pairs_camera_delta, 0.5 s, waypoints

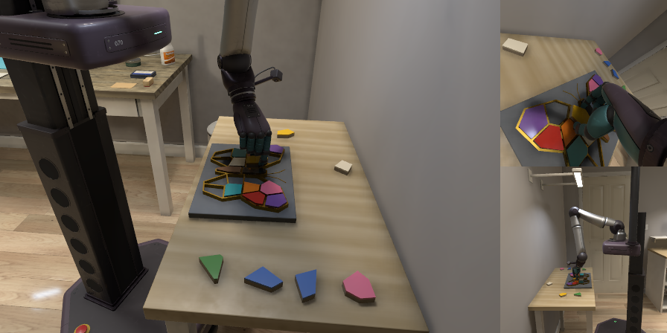R 19 -23 779, -1 84 53, 40 50 -77, 20, tips 14 21 124, 15 67 126, 6 45 63, -10 42 56, -22 41 51. Base. Camera 444, 2 -84 -54

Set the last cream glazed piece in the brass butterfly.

position x=+45 y=-22 z=-9 rotation rx=+0.1 ry=-6.2 rz=-3.8 grip=+16 thumb thumb_x=+0 thumb_y=-9 thumb_z=+0 index index_x=+0 index_y=+14 index_z=+0 middle middle_x=+0 middle_y=-1 middle_z=+9 ring ring_x=+0 ring_y=-1 ring_z=+6 little little_x=+1 little_y=-1 little_z=+7 | base forward=+0 left=+0 turn_left=+0.0
